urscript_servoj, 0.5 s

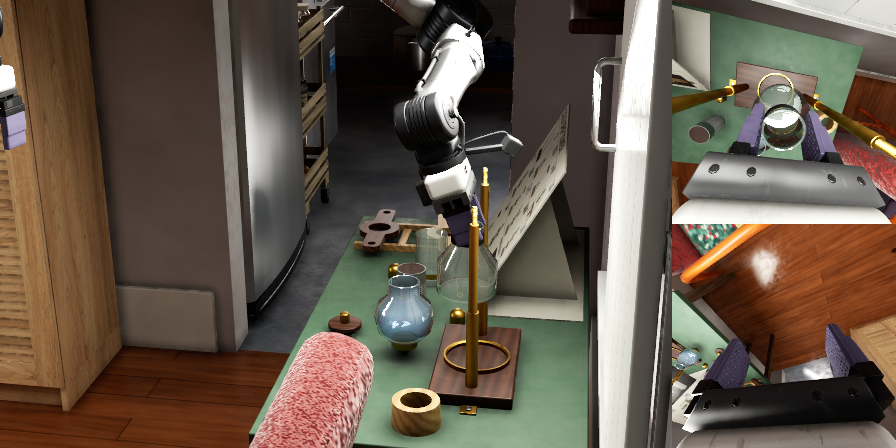R joints 65 11 -74 82 64 -97 67, 537 12 379, 0 0 -100, 0 -100 0, 94. L joints -21 54 15 90 35 -84 98, 286 681 239, -9 36 -93, 97 25 0, 46. Torso joints 538. Base. Camera 1733 1199 845, -83 -42 -36, -44 90 -3
servoj([1.1333, 0.1866, -1.2842, 1.4390, 1.1155, -1.6950, 1.1614]) # right
rq_move(0) # right
servoj([-0.3706, 0.9460, 0.2632, 1.5678, 0.6058, -1.4611, 1.7188]) # left
rq_move(130) # left
set_torso([0.538])
set_base([0.000, 0.000, 0.0000])

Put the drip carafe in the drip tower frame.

servoj([1.1335, 0.1855, -1.2846, 1.4379, 1.1152, -1.6951, 1.1616]) # right
servoj([-0.2734, 0.8616, 0.1349, 1.3230, 0.5268, -1.2571, 1.6635]) # left
rq_move(157) # left
set_base([0.000, 0.000, -0.0001])
